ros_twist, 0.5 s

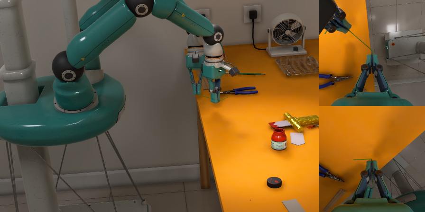R 556 -165 51, 0 -1 -100, -74 -67 1, 1. L 499 -74 50, -4 -31 -95, -99 14 0, 1. Camera 368 -1913 766, -1 92 -38, 100 -2 -7

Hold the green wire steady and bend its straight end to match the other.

right_twist: {linear: {x: 0.000, y: 0.000, z: 0.000}, angular: {x: 0.00, y: 0.00, z: 0.00}}
right_gripper: {position: 0.000}
left_twist: {linear: {x: 0.018, y: -0.006, z: 0.000}, angular: {x: 0.00, y: -0.01, z: -0.67}}
left_gripper: {position: 0.000}
